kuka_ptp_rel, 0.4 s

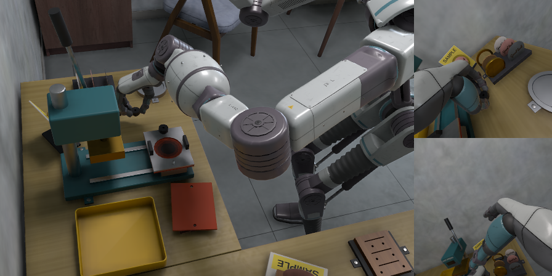R joints 59 29 -9 124 55 -64 63, 717 -92 431, 22 89 -41, 96 -12 25, 119, tips 21 -14 152, 30 130 154, 6 130 155. L joints 103 41 -96 108 -141 74 -96, 746 97 63, -1 1 -100, -99 -11 1, 19, tips 22 -36 153, 34 -77 155, 9 -76 155. Torso joints 456. Camera 621 1085 1017, -7 -68 -73, -100 1 9

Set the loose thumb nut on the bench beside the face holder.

R: PTP_REL {A1 -0.03, A2 0.01, A3 0.01, A4 -0.12, A5 0.07, A6 0.07, A7 -0.10}
L: PTP_REL {A1 -2.06, A2 -0.85, A3 -0.77, A4 -1.96, A5 -2.04, A6 -1.84, A7 0.52}
L: GRIP(4.7)
L: SET_thumb({thumb_x 0.0, thumb_y 2.5, thumb_z 0.8})
